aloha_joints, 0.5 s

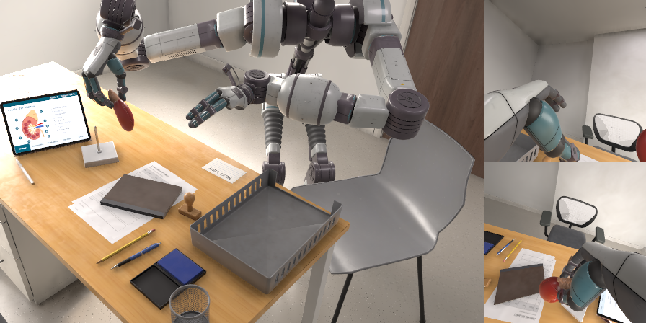R joints 11 69 60 118 66 -106 63, 504 -655 249, 7 27 -96, 56 -81 -19, 18, tips 21 37 153, 30 76 154, 6 74 154. L joints 113 1 -92 113 -10 -75 127, 598 -425 236, 39 -79 -47, -80 -3 -60, 92, tips 21 -2 154, 30 -114 155, 6 -114 154. Torso joints 281. Camera 1659 -387 839, -82 8 -57, 6 100 4
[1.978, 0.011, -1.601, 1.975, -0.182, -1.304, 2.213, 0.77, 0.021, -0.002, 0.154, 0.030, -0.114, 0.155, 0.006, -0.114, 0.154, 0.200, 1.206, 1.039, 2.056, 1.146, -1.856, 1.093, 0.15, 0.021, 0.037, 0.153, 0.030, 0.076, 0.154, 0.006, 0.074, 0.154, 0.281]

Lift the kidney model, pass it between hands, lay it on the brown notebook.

[1.977, 0.011, -1.602, 1.975, -0.183, -1.303, 2.213, 0.77, 0.021, -0.002, 0.154, 0.030, -0.114, 0.155, 0.006, -0.115, 0.154, 0.247, 1.336, 0.835, 2.033, 1.358, -1.696, 1.569, 0.02, 0.023, 0.060, 0.145, 0.030, 0.061, 0.149, 0.006, 0.065, 0.150, 0.282]
